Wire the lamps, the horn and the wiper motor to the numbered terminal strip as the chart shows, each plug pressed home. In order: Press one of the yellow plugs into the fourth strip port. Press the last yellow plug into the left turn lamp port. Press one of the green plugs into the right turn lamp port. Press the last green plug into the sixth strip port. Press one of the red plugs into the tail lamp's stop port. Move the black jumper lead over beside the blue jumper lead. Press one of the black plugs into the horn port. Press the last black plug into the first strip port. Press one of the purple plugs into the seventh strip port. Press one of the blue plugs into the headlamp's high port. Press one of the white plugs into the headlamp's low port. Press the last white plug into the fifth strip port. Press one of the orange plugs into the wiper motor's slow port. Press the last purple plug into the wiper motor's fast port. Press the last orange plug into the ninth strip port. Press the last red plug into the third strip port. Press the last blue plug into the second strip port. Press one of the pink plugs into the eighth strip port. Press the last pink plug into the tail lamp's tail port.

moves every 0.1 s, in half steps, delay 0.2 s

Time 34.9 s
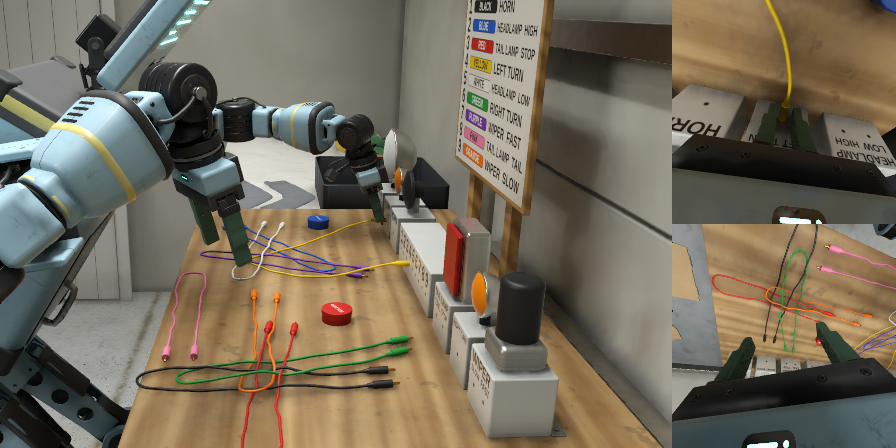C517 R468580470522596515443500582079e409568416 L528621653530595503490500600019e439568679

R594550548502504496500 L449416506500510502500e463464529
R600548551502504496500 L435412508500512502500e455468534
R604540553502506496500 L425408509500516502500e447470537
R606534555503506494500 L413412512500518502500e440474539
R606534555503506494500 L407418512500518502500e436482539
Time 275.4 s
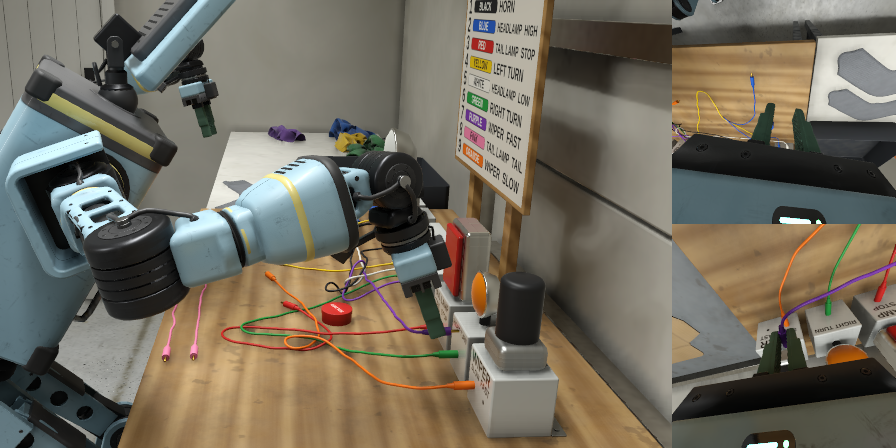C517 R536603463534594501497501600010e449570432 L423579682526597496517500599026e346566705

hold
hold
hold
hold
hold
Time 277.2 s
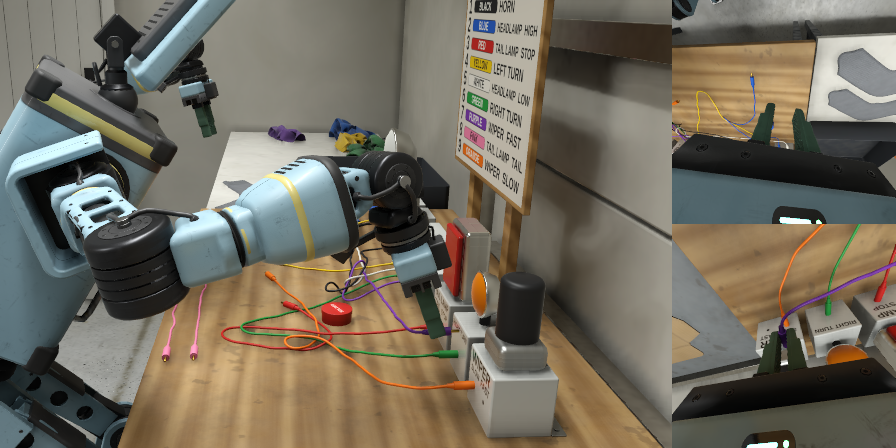C517 R536603463534594500497501600010e449570432 L423579682526597496517500599026e346566705

hold
hold
hold
hold
hold
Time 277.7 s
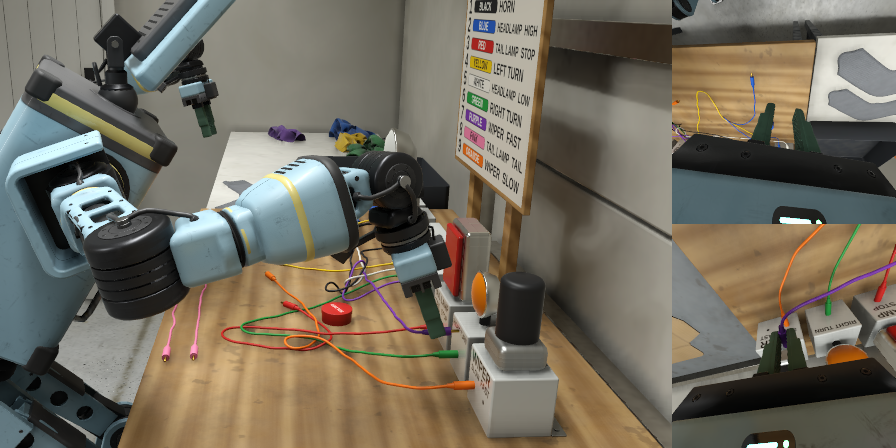C517 R536603463534594500497501600010e449570432 L423579682526597496517500599026e346566705

hold
hold
hold
hold
hold
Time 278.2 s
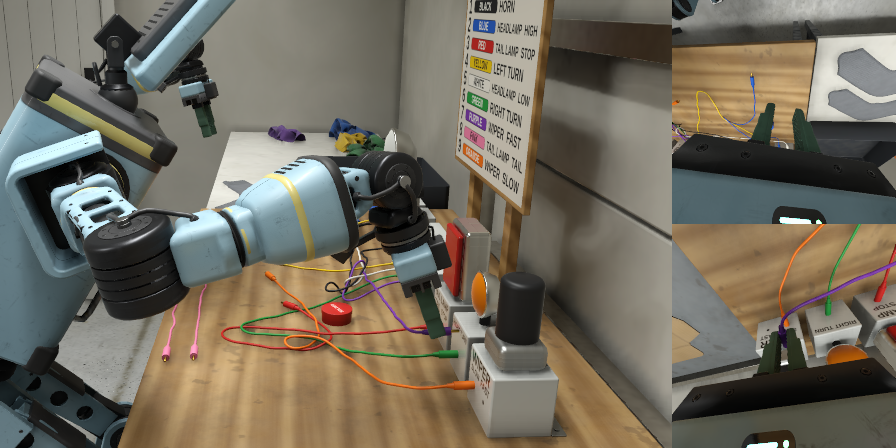C517 R536603463534594500497501600010e449570432 L423579682526597496517500599026e346566705

hold
hold
hold
hold
R502510490503496499500
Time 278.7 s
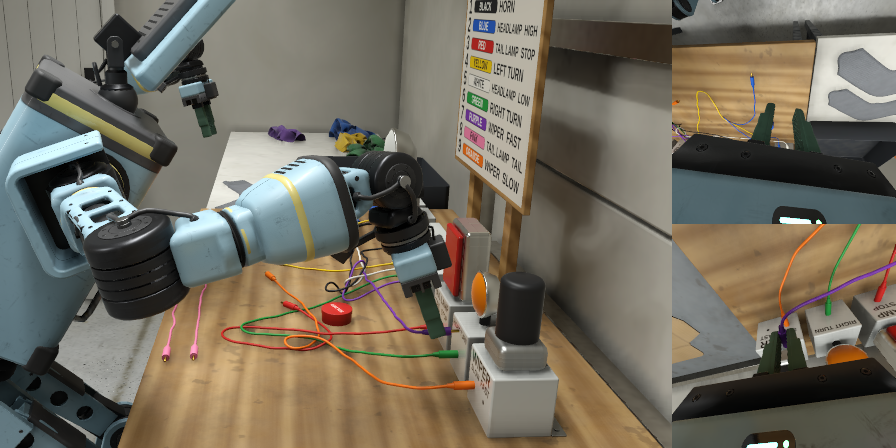C517 R536603463534594500497501600010e449570432 L423579682526597496517500599026e346566705

R506522479503494499500
R509536469501494498500
R510548467501494498500
R511556470500494500500
R511558476498496499500
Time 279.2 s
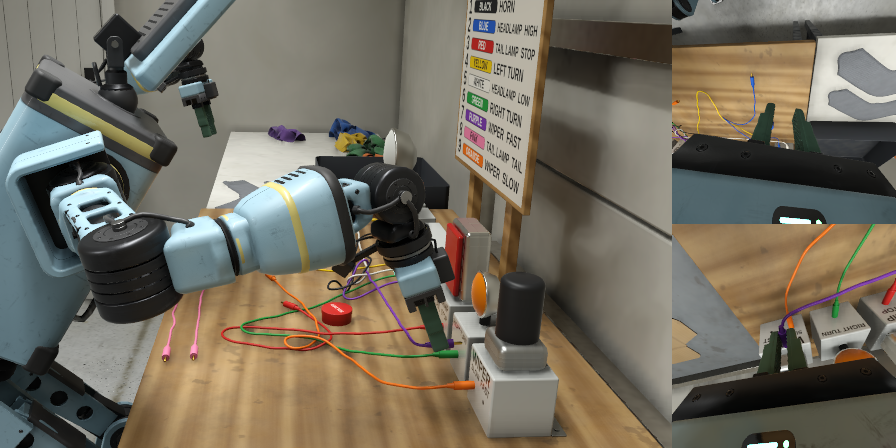C517 R537607459535594503493499600010e447571431 L422579682526597496517500599026e346566705

R511550487
R508540495
R505526498
R503514499
R501506498
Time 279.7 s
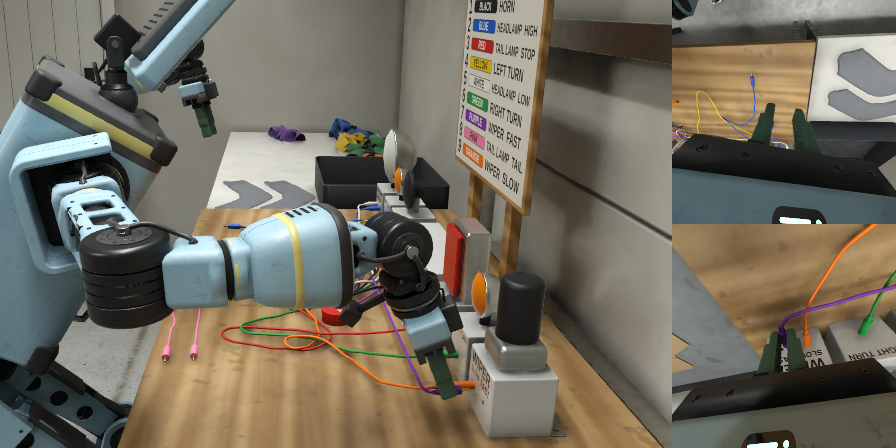C517 R540621455535594504490499600010e446572431 L423579682526597496517500599026e346566705

hold
hold
hold
hold
hold
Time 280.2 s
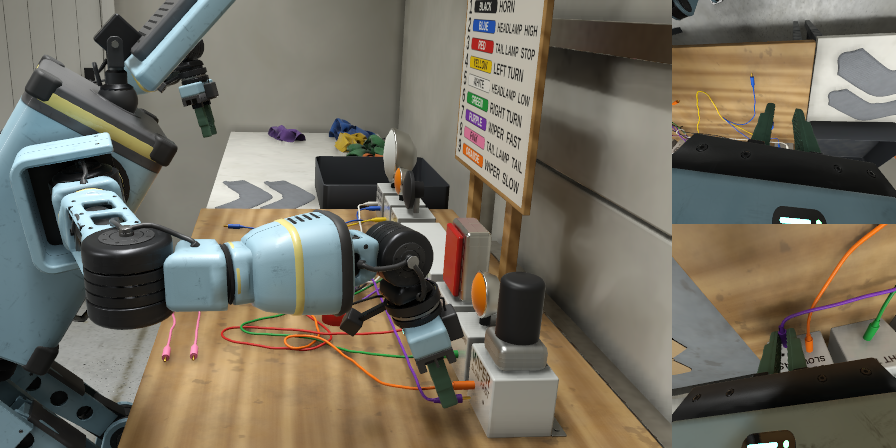C517 R540623454535594504490500600010e446573431 L423579682526597496517500599026e346566705

hold
hold
hold
hold
hold
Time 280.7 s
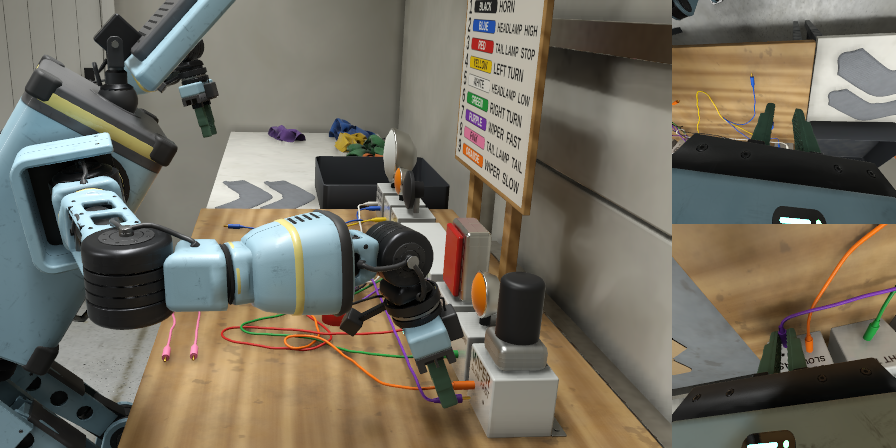C517 R540623454535594504490500600010e446573431 L423579682526597496517500599026e346566705

hold
hold
hold
hold
hold
